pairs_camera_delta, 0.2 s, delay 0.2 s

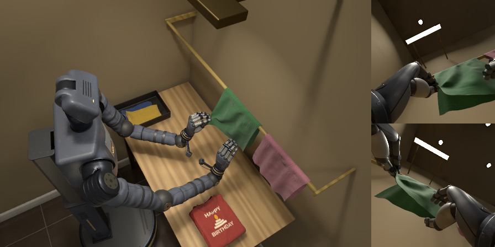R 224 94 1305, 67 -74 3, -32 -33 -89, 48, tips 15 16 124, 21 78 125, 4 78 126, -12 78 122, -28 80 110. L 115 -18 1336, 89 -40 -19, 37 44 82, 0, tips 14 -38 125, 20 -51 126, 4 -47 125, -12 -47 122, -28 -49 110. Base. Camera 2248, 4 -59 -81

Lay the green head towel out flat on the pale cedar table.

R: position x=+4 y=-11 z=-13 grip=-1 thumb thumb_x=+0 thumb_y=+0 thumb_z=+0 index index_x=+0 index_y=+0 index_z=+0 middle middle_x=+0 middle_y=+0 middle_z=+0 ring ring_x=+0 ring_y=+0 ring_z=+0 little little_x=+0 little_y=-1 little_z=+0 | L: position x=+0 y=+0 z=+0 thumb thumb_x=+3 thumb_y=-22 thumb_z=-8 index index_x=-1 index_y=+13 index_z=-5 middle middle_x=+1 middle_y=+5 middle_z=-2 ring ring_x=+0 ring_y=+0 ring_z=+0 | base forward=+0 left=+0 turn_left=+0.0
